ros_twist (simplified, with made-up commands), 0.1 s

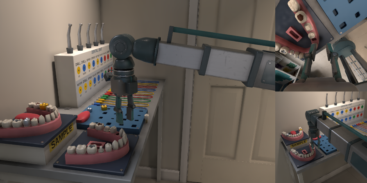R 714 19 944, 0 0 -100, -61 -79 0, 30. Base. Camera 538 674 1241, 19 -94 -30, -98 -20 -1

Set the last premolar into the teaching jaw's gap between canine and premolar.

twist: {linear: {x: -0.068, y: -0.257, z: -0.007}, angular: {x: 0.00, y: 0.00, z: 1.14}}
gripper: {position: 0.034}
cmd_vel: {linear: {x: 0.000, y: 0.000}, angular: {z: 0.00}}
